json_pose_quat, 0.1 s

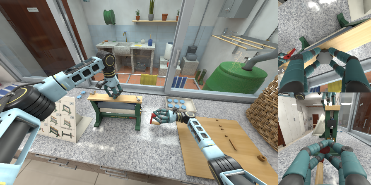R 517 -118 108, 10 100 1, 100 -10 1, 0, tips 20 3 127, 19 10 133, -19 5 129, -19 -6 129. L 571 143 254, 0 -1 -100, 57 82 -1, 17, tips 19 16 128, 19 -17 130, -19 -17 130, -19 18 130. Base. Camera 138 -3 635, 76 -1 -65, -2 -100 0
{"right": {"position": [0.517, -0.118, 0.108], "rotation": [0.474, -0.519, -0.477, -0.528], "gripper": 0.000, "thumb": [0.020, 0.003, 0.127], "index": [0.019, 0.010, 0.133], "middle": [-0.019, 0.005, 0.129], "ring": [-0.019, -0.006, 0.129]}, "left": {"position": [0.571, 0.143, 0.254], "rotation": [0.001, -0.299, -0.954, 0.005], "gripper": 0.017, "thumb": [0.019, 0.016, 0.128], "index": [0.019, -0.017, 0.130], "middle": [-0.019, -0.017, 0.130], "ring": [-0.019, 0.018, 0.130]}, "base": [0.000, 0.000, 0.000]}

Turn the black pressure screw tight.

{"right": {"position": [0.520, -0.117, 0.108], "rotation": [0.466, -0.518, -0.484, -0.529], "thumb": [0.019, 0.012, 0.122], "index": [0.019, -0.018, 0.116], "middle": [-0.019, -0.014, 0.117], "ring": [-0.019, 0.015, 0.117]}, "left": {"position": [0.572, 0.144, 0.256], "rotation": [0.002, -0.305, -0.952, 0.004], "gripper": 0.002, "thumb": [0.018, -0.008, 0.115], "index": [0.020, 0.025, 0.099], "middle": [-0.018, 0.025, 0.099], "ring": [-0.018, -0.025, 0.097]}}
